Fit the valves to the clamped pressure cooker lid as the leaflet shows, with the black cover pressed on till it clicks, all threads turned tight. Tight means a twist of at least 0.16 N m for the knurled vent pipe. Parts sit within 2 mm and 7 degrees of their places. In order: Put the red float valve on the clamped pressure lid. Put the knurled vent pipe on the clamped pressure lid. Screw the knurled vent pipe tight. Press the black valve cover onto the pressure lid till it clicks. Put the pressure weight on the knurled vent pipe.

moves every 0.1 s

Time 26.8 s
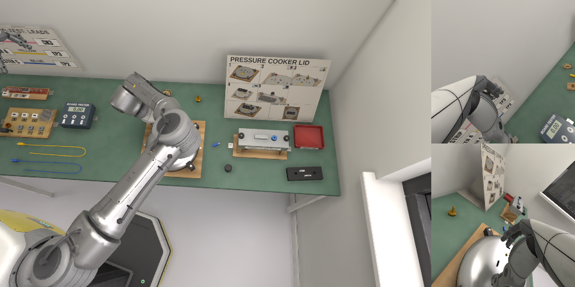C568 R453741373500600499600500492070t512509633i525596635m506593635r489543571e478652318 L324683411500600500466500406104t509510633i525388635m507387635r489387631e245674351

R533499552501471500500i500495500m500497500
R533499551501469500500i500495500
R533499551502468500500t500504500i500499500m500498500
R533500551502469500500t500501500i500499500
R533502552502470500500i500499500
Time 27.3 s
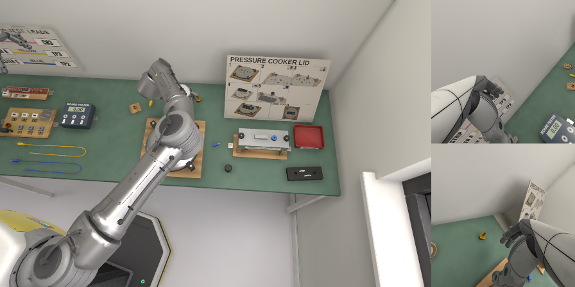C568 R469741400500600498589501546061t512513634i525591635m506590635r489543571e480651317 L324683411500600500466500406104t509510633i525388635m507387635r489387631e245674350

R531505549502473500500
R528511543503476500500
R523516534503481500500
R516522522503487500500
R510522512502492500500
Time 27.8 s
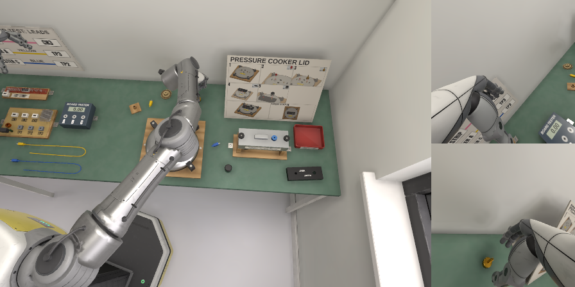C568 R481749419500600499568501573061t512512634i525590635m506590635r489544571e476663320 L324683411500600500466500406104t509510633i525388635m507387635r489387631e245674350

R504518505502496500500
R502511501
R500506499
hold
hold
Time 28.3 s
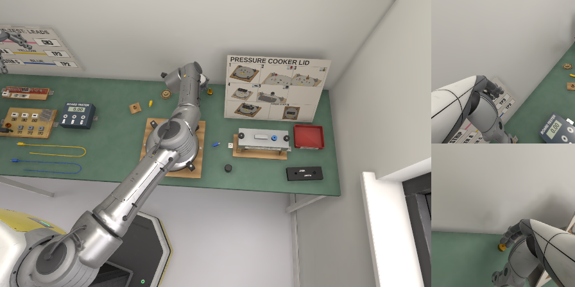C568 R482753420500600500567500575061t512512634i525590635m506590635r489544571e474668321 L324683411500600500466500406104t509510633i525388635m507387635r489387631e245674350

hold
R507497503
R514495507
R516498508
R513502507
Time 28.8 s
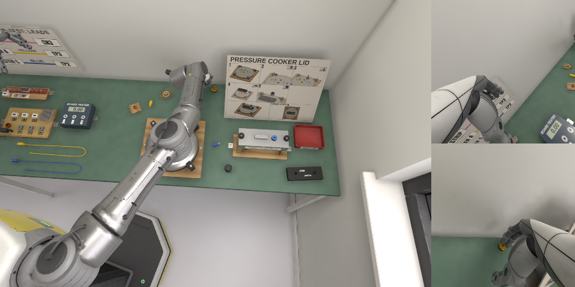C568 R487753424500600500567500574061t512512634i525590635m506590635r489544571e471671322 L324683411500600500466500406104t509510633i525388635m507387635r489387631e245674350

R508502503
hold
hold
hold
R500499497
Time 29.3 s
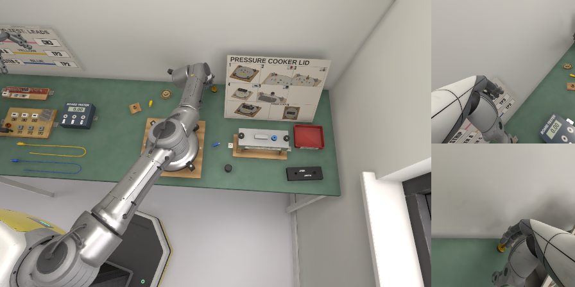C568 R488753425500600500567500574061t512512634i525590635m506590635r489544571e469673323 L324683411500600500466500406104t509510633i525388635m507387635r489387631e245674350

hold
L500499498
R498498497 L499499497 B501499500
R496498496 L497499496 B503498500
R495499495 L496499496 B505496500
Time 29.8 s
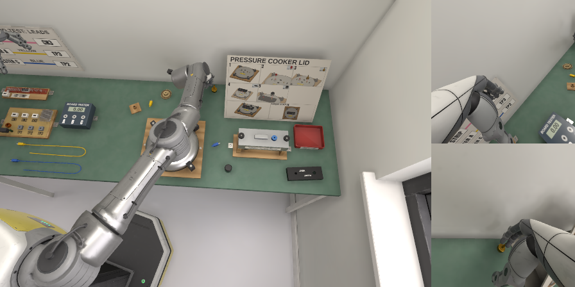C568 R488753425500600500567500574061t512512634i525590635m506590635r489544571e470672323 L323683411500600500466500406104t509510633i525388635m507387635r489387631e245674350

R494500494 L495499496 B506495500
R493499493 L493499494 B507494500
R491498492 L491498493 B508493500
R489498491 L489498492 B509492500
R489499491 L489499491 B510492500
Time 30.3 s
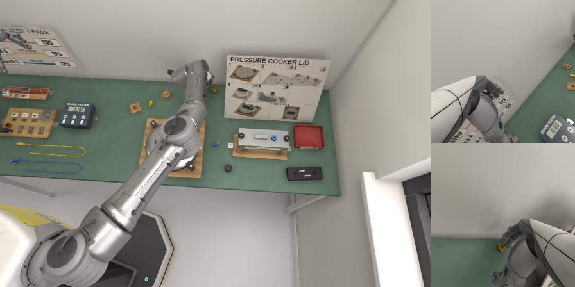C568 R488753424500600500567500574061t512512634i525590635m506590635r489544571e478669324 L323683411500600500466500406104t509510633i525388635m507387635r489387631e245673349

R488499491 L489499491 B511491500
R487499491 L488499492 B512490500
R487499490 L487499491 B512490500
R486499490 L486498490 B513489500
R485499489 L486499489 B513489500
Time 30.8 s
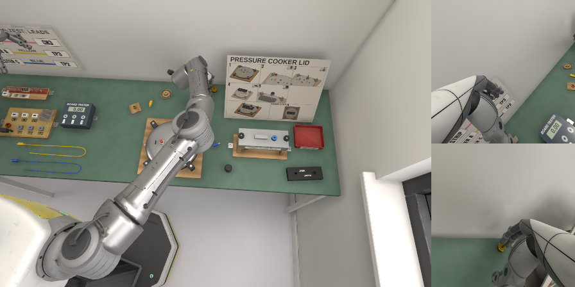C568 R488753425500600500567500574061t512512634i525590635m506590635r489544571e487665327 L324683411500600500466500406104t509510633i525388635m507387635r489387631e246671346

R485499490 L486499490 B513489500
R487499490 L486499490 B513489500
R486498490 L486499490 B513489501
R487499491 L488499491 B512490501
R488500491 L488499491 B511491500
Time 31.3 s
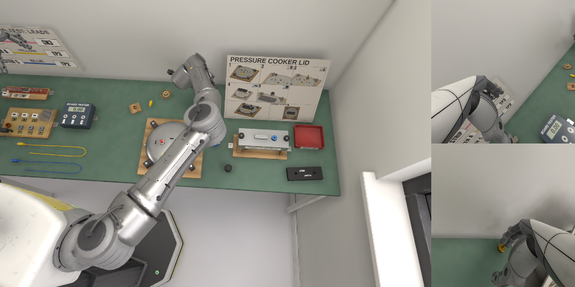C568 R488753425500600500567500575061t512512634i525590635m506590635r489544571e496662331 L324683411500600500466500406104t509510633i525388635m507387635r489387631e247671342

R488499491 L488499491 B510491500
R489498492 L490498492 B509492500
R491498493 L492498493 B508493500
R493499494 L492499493 B508494500
R494499495 L493500494 B506495500
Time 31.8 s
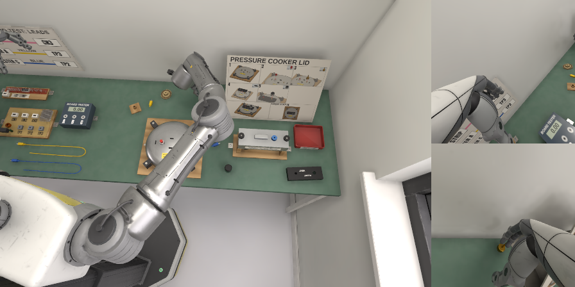C568 R488753425500600500567500575061t512512634i525590635m506590635r489543571e501661334 L324683411500600500466500406104t509510633i525388635m507387635r489387631e250671340

R495499496 L495499496 B505496500
R497499496 L497498497 B503497500
L499498497
hold
hold
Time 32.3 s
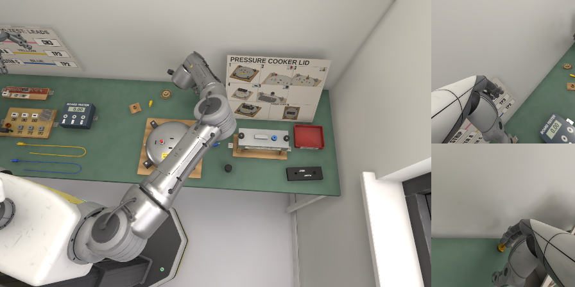C568 R488753425500600500567500575061t512512634i525590635m506590635r489544571e503660335 L324683411500600500466500406104t509510633i525388635m507387635r489387631e251672339

hold
hold
hold
R506500501501504501500t501504500i500497500m500497500
R512500503503509502500t501505500i500493500m500493500
R516501505504514504500i500490500m500490500
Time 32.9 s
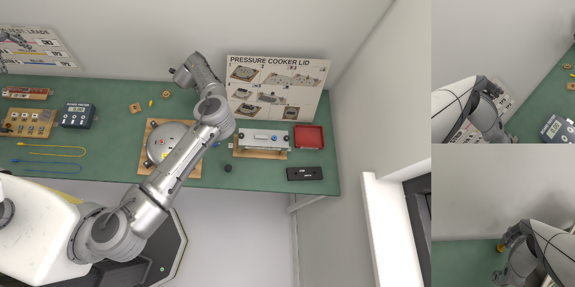C568 R490753426499600502571500570056t513515634i525587635m506587635r489544571e503661335 L324683411500600500466500406104t509510633i525388635m507387635r489387631e251672340

R518502506505518505500t501504501i500495500m500495500
R519502506506520504500t501503501i500496500m500496500
R518502505507519504500t501503500i500498500
R517501504506517503500t500500499i500499500m501500500
R515501504505514502500t500505499i500497499m500498499r500500499
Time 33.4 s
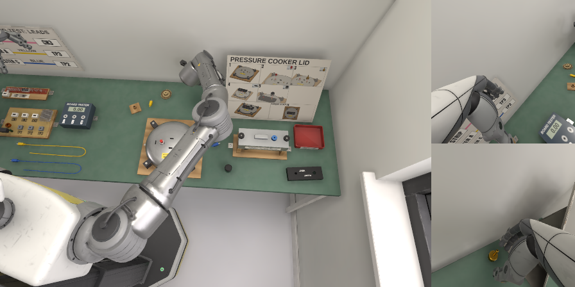C568 R499755430493599513590501544044t514520634i525580635m507580635r489544571e501665336 L324683411500600500466500406104t509510633i525388635m507387635r489387631e251672340

R511501503504510501500t500501500i500499500m500499500r499500500
R508501502503507500500r499500500
R505500500t500505500i500498500m500498500r500500499
Rt500500501i500501500m500501500r501500500
Rt500501500i500501500m500501500
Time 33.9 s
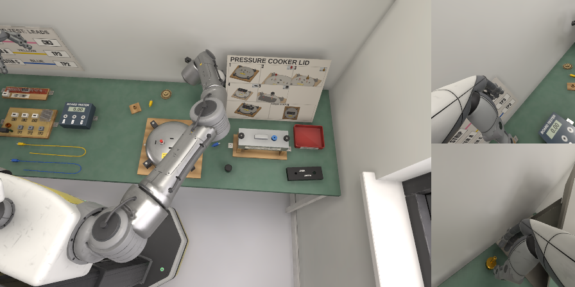C568 R503755431494598518594500533038t514524634i525577635m507578635r489544570e499667337 L324683411500600500466500406104t509510633i525388635m507387635r489387631e251672340

Rt500498500r500500501
hold
R500505500
R500511501
R499517501
R499519502
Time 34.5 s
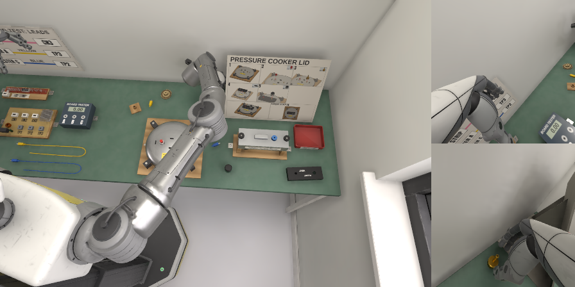C568 R503760432494598517594500534041t514522634i525579635m507579635r489544571e497670338 L324683411500600500466500406104t509510633i525388635m507387635r489387631e251672340

R499519502
R499517501
R500511501
R500507500
R500503499
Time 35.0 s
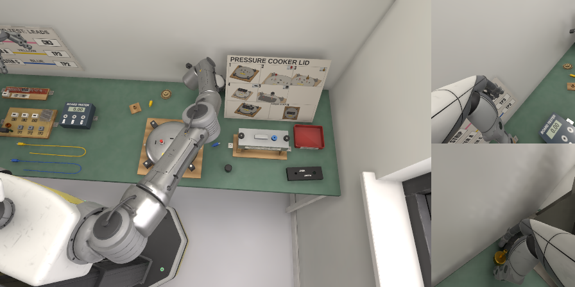C568 R502768434494598517594500534041t514522634i525579635m507579635r489544571e492677339 L324683411500600500466500406104t509510633i525388635m507387635r489387631e251672340

hold
hold
Rt500503500i500497500m500497500
Rt501505500i500495500m500496500
hold
Rt501504500i500495500m500496500
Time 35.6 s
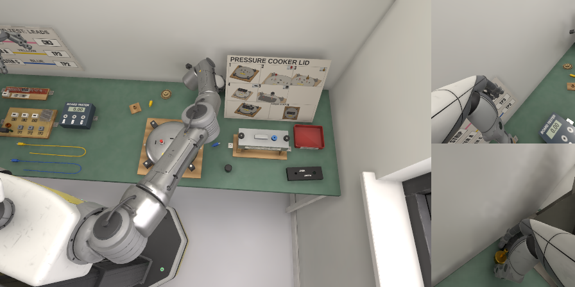C568 R502768434494598518594499534033t515526634i525575635m507576635r489544571e492677339 L324683411500600500466500406104t509510633i525388635m507387635r489387631e251672340

Rt500503500i500495500m500496500
Rt500503500i500495500
Rt500503500i500495500m500496501
Rt501503500i500495500m500496501
Rt500499500i500495500
